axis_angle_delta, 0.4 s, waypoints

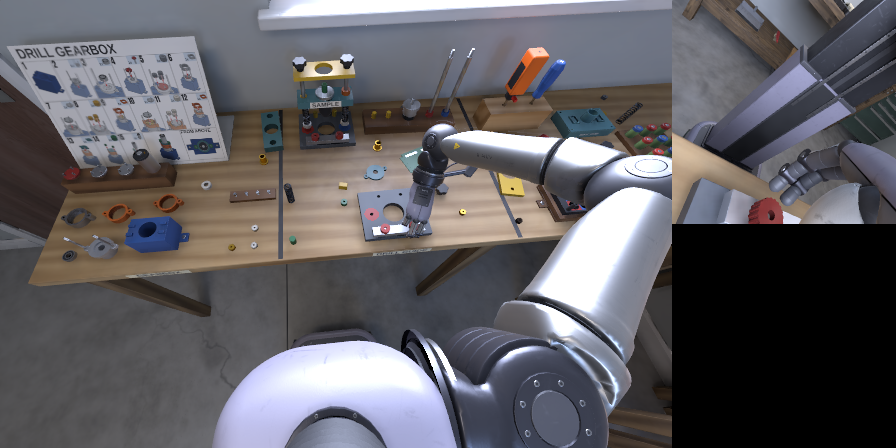R 384 -228 41, 0 0 -100, -91 41 0, 38, tips 12 14 104, 20 64 105, 5 64 105, -9 34 55. Base. Head -6 63. Camera 114 -9 614, 45 -4 -89, -10 -99 0

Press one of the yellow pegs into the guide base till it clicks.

position: 0.0 0.0 4.2; rotation: -0.09 -0.18 0.98 0.3; gripper: 2.3; thumb: 0.1 0.8 0.0; index: -0.1 -0.5 0.0; middle: 0.0 -0.5 0.0; ring: 0.0 0.0 0.0
base: 0.0 0.0 0.0
head: 0.1 -0.2
